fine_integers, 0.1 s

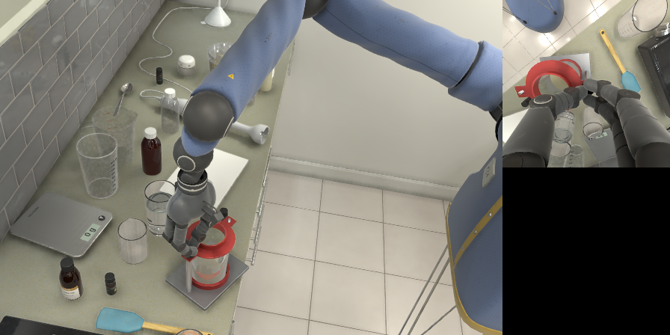R 757 123 1090, 1 0 -100, 59 80 1, 0, tips 0 -9 176, 15 5 176, -15 5 176. Base. Camera 559 892 2022, 8 -75 -66, -98 -18 8
75691,12302,108990,9820,29782,105,0,0,-929,17586,1517,458,17596,-1517,482,17610,0,0,0

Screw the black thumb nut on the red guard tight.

75703,12337,108787,10014,29730,121,0,0,-292,17356,1517,362,17571,-1517,340,17583,3,7,0
